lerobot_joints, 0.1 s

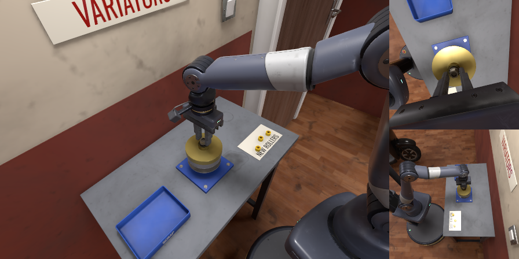R joints -30 32 74 0 74 -78, 480 240 156, 1 0 -100, 95 30 1, 27. Torso joints 467. Camera 108 459 631, 63 -32 -71, -51 -86 -6
{"j1.pos": -29.7, "j2.pos": 31.6, "j3.pos": 73.9, "j4.pos": 0.1, "j5.pos": 74.1, "j6.pos": -77.8, "grip.pos": 25, "t1.pos": 467.3}

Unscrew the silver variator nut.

{"j1.pos": -29.8, "j2.pos": 31.7, "j3.pos": 73.9, "j4.pos": -0.1, "j5.pos": 74.1, "j6.pos": -47.7, "grip.pos": 25, "t1.pos": 467.3}
